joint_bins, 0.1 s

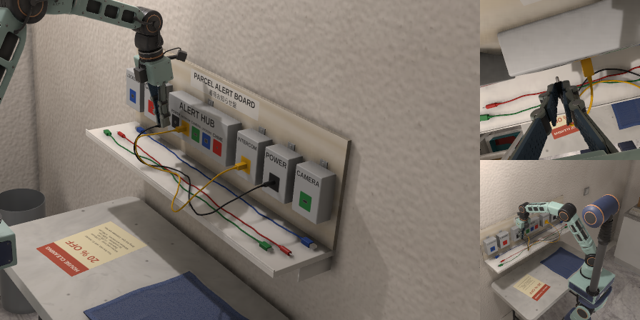R joints -29 29 -22 82 10 59 7, 612 129 127, 21 0 -98, -2 -100 0, 10. Torso joints 409. Base. Camera -378 -1409 835, 58 70 -41, 79 -61 7

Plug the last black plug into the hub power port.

128 128 128 128 128 128 128 0 128 128 128 128
